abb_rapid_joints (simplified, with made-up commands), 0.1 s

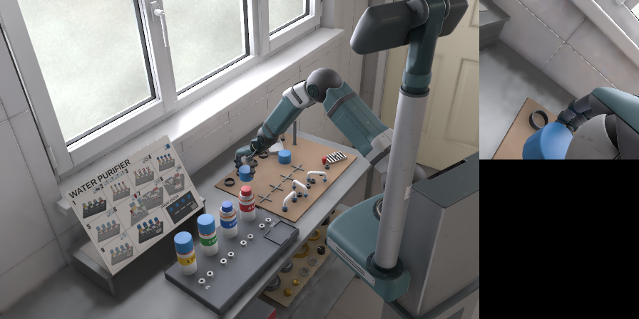R joints -11 50 95 -2 0, 682 131 115, 1 0 -100, 98 18 1, 48, tips 15 15 124, 22 79 125, 4 78 125. Torso joints 695. Base. Camera -571 822 1166, 72 -39 -57, -51 -86 -6
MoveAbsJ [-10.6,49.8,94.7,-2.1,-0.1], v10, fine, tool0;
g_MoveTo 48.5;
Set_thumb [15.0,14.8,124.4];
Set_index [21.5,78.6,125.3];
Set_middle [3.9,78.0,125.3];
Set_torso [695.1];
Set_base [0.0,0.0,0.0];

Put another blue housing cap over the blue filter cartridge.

MoveAbsJ [-14.0,43.5,100.6,-1.1,0.1], v300, fine, tool0;
g_MoveTo 33.5;
Set_thumb [16.2,35.2,121.2];
Set_index [21.0,65.4,123.3];
Set_middle [4.2,69.8,123.4];
